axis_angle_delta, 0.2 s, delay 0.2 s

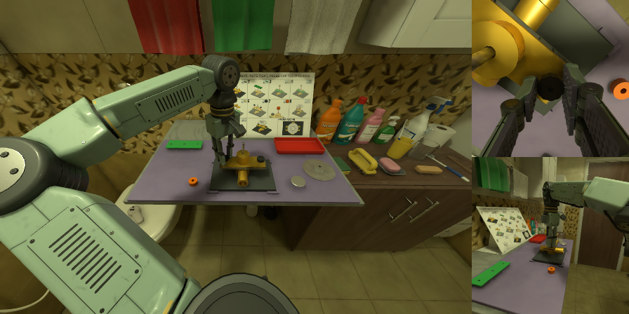R 635 71 106, 0 0 -100, -69 72 0, 25. Base. Camera 241 6 438, 76 6 -65, 7 -100 0

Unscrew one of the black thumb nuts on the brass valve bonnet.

position: 0.0 0.1 0.0; rotation: 0.00 -0.01 1.00 53.0; gripper: 1.0
base: 0.0 0.0 0.0
